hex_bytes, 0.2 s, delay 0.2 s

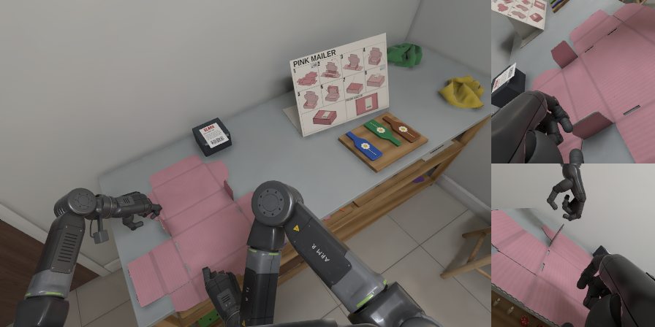R -146 783 189, -25 87 43, -44 -50 75, 29, tips 16 17 107, 16 78 107, 6 44 74, -10 40 66, -21 39 59. L -358 727 364, 0 100 0, -81 0 -58, 12, tips 17 -28 106, 18 -66 108, 6 -44 74, -10 -40 66, -21 -39 60. Base. Camera 1561, -6 78 62, 100 8 0

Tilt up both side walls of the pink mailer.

72C86177C8058137D8B1D80080080080080080080080080080080080080080080080C75F7568078047D3E01800800800800800800800800800800800800800800800800800800
